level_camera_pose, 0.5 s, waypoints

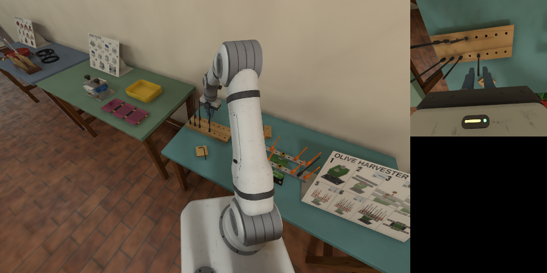R 30 624 658, 0 100 1, 87 0 -50, 18. Base. Camera 808, 0 79 62, 100 0 0
R507656415500600501587500450018 B500500500

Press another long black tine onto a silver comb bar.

R507655415500600501587500451000
